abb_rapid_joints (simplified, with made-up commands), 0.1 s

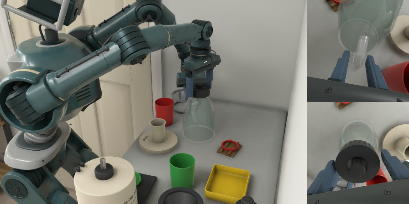R joints 118 -16 -117 53 -47 82 98, 480 121 185, 0 -1 -100, -63 -78 0, 83. L joints 127 -13 147 109 86 76 -151, 455 209 83, 19 -65 -74, -96 -29 1, 30. Torso joints 314. Base. Camera 535 -954 697, -18 87 -46, 98 18 -4
T_ROB_R: MoveAbsJ [118.3,-16.1,-117.0,52.7,-47.3,82.4,97.7], v10, fine, tool0;
T_ROB_R: g_MoveTo 83.2;
T_ROB_L: MoveAbsJ [126.6,-12.5,147.0,108.8,85.9,75.5,-151.1], v10, fine, tool0;
T_ROB_L: g_MoveTo 30.5;
Set_torso [314.2];
Set_base [0.0,0.0,0.0];

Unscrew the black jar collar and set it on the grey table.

T_ROB_R: g_MoveTo 43.2;
T_ROB_L: g_MoveTo 0.5;
Set_base [-0.1,0.0,0.0];
